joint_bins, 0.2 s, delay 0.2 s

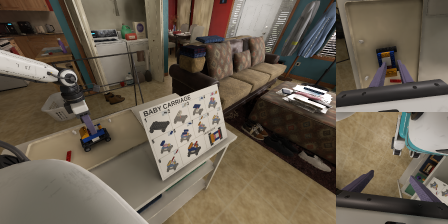R joints 114 52 -70 136 -51 104 -88, 242 -185 285, 0 0 -100, 0 100 0, 128. L joints 12 124 -48 104 -59 54 -30, 268 585 106, 0 0 -100, -28 -96 0, 39. Torso joints 328. Base. Head 35 38. Camera 141 50 529, 65 45 -62, 57 -82 0

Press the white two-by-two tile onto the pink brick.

128 127 128 127 128 128 129 255 126 125 128 126 127 127 128 77 128 128 128 128 128 128
